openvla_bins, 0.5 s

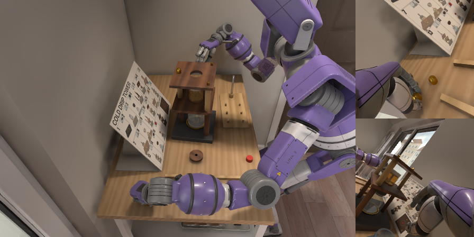R 121 -267 1204, -36 90 24, -57 -1 -82, 34, tips 15 22 125, 23 71 126, 7 71 125, -10 40 66. L -108 296 878, 6 73 68, 78 40 -49, 13, tips 15 -31 125, 24 -59 126, 6 -59 126, -10 -40 63. Base. Camera 827, -5 -73 -68

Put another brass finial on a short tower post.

128 128 128 128 128 128 91 128 128 128 128 128 128 128 128 128 128 128 128 146 65 108 130 146 145 0 128 128 128 128 128 128 128 128 128 128 127 127 128 128 128
